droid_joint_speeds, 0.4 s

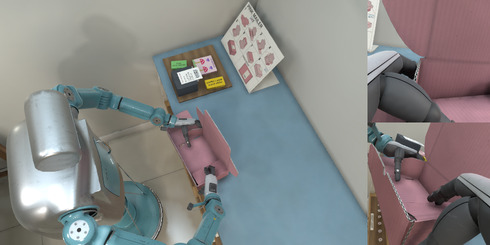R joints 86 39 -127 81 15 24 81, 480 -121 49, -11 43 -90, 58 76 29, 96, tips 16 -7 124, 21 101 126, 4 106 125. L joints 24 29 -48 79 64 1 28, 536 88 23, 29 -80 -52, -95 -16 -28, 96, tips 25 11 122, 21 -95 126, 4 -106 126. Torso joints 390. Base. Camera 329 -442 1354, 11 43 -90, 94 -33 -4

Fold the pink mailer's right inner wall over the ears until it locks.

[0.01, 0.09, 0.12, 0.24, -0.42, -0.40, -0.63, 0.04, -0.001, 0.014, 0.004, 0.001, -0.005, 0.000, 0.001, -0.001, 0.001, 0.00, 0.00, 0.00, 0.00, 0.00, 0.00, 0.00, 0.14, 0.000, 0.000, 0.000, 0.000, 0.000, 0.000, 0.000, 0.000, 0.000, 0.000, 0.000, 0.000, 0.000]
